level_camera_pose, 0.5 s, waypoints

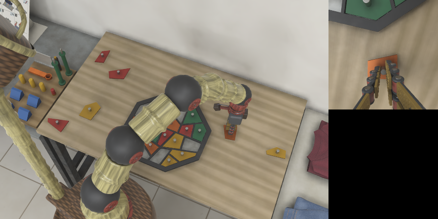R 285 1522 842, 0 100 0, 15 0 99, 11. Base. Camera 1550, -1 85 53, 100 1 0
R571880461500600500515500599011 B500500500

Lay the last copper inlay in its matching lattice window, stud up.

R571876461500600500515499599000
